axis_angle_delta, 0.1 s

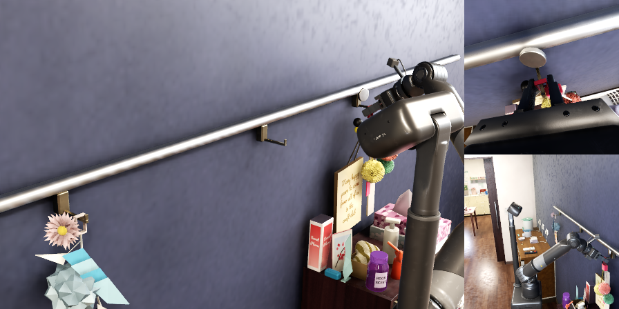R 512 -469 441, 80 3 -59, 10 -99 8, 25. Camera -598 1017 908, 72 -62 -32, -65 -76 1

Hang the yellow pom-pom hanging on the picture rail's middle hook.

position: 0.0 0.0 0.0; rotation: -0.16 -0.85 -0.50 0.1; gripper: 2.1
